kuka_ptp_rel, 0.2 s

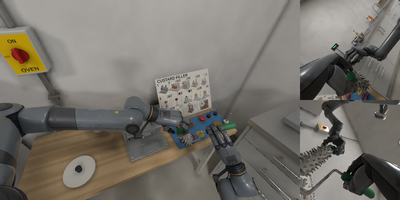R joints -14 8 -7 96 -28 61 7, 510 -170 227, 93 35 15, -30 42 86, 19, tips 17 25 124, 25 60 125, 6 60 125, -14 61 121. L joints 55 67 -67 130 77 -19 -16, 479 -31 231, 24 -42 -88, -5 90 -44, 37, tips 17 -20 123, 26 -73 125, 6 -74 124, -13 -40 66. Torso joints 705. Base. Camera 134 18 670, 75 16 -64, 21 -98 0

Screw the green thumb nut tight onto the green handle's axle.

R: PTP_REL {A1 0.01, A2 0.01, A3 0.01, A4 0.04, A5 0.00, A6 -0.05, A7 0.05}
R: GRIP(4.4)
L: PTP_REL {A1 -14.13, A2 -5.65, A3 9.18, A4 1.56, A5 -23.76, A6 -6.60, A7 22.46}
L: GRIP(37.5)
